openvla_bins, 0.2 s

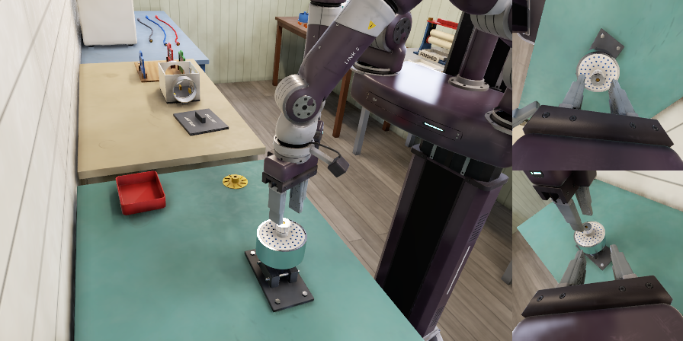R 70 -3 821, -30 88 -37, -94 -22 24, 46. L 57 76 726, -4 85 52, -72 34 -60, 45. Base. Camera 620, 6 -85 -52

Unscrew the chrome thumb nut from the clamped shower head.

128 128 128 128 128 128 125 126 141 137 128 128 128 122 128 128 128
